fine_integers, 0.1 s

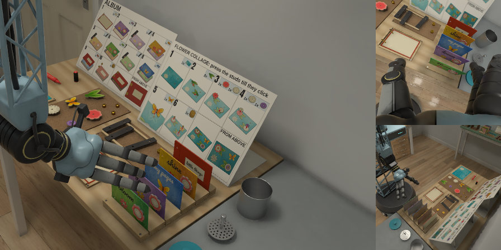R 612 -202 1000, 70 2 -71, 20 -96 17, 152, tips 0 -93 176, 30 123 159, 0 90 178, -30 123 159. Base. Camera 110 -757 1666, 67 45 -59, 61 -79 10
61192,-20221,100011,28053,3868,11504,15230,0,-9268,17590,3034,12272,15882,0,9025,17818,-3034,12276,15879,0,0,0

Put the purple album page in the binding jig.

61372,-21639,100761,27912,1660,12460,15230,0,-9233,17606,3034,12535,15670,0,9011,17824,-3034,12535,15670,-22,0,0
